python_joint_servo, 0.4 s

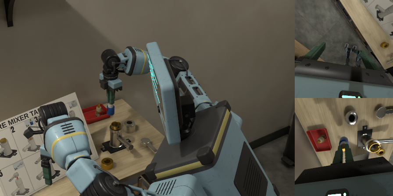R joints 152 46 -98 85 -73 103 -18, 561 -303 163, 0 0 -100, -85 53 0, 9. L joints 1 136 60 92 128 -101 41, 484 286 258, 0 0 -100, 0 -100 0, 110. Torso joints 267. Base. Camera -88 1168 1157, 26 -81 -52, -94 -33 4
right.servo_j([2.660, 0.803, -1.707, 1.487, -1.266, 1.800, -0.322])
right.gripper.move(0.009)
left.servo_j([0.025, 2.375, 1.046, 1.603, 2.232, -1.769, 0.718])
left.gripper.move(0.110)
torso.move(0.267)
base.move(0.000, 0.000, 0.000)

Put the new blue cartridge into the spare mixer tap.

right.servo_j([2.665, 0.749, -1.569, 1.583, -1.205, 1.886, -0.919])
right.gripper.move(0.000)
